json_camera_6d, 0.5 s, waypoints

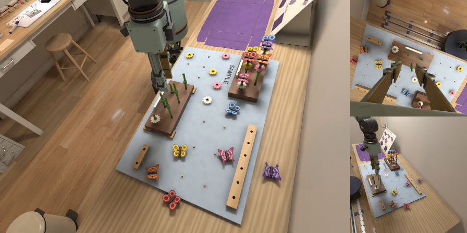R -35 -133 692, 15 54 83, 19 -84 52, 52. Base. Camera 1531, -15 -53 -83
{"arm": {"position": [-0.035, -0.133, 0.692], "rotation": [-0.971, -0.079, 0.224, 0.188, -0.835, 0.517], "gripper": 0.052}, "base": [0.000, 0.000, 0.000]}

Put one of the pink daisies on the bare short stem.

{"arm": {"position": [0.075, -0.228, 0.767], "rotation": [-0.959, -0.124, 0.256, 0.240, -0.836, 0.493], "gripper": 0.052}, "base": [0.000, 0.000, 0.000]}
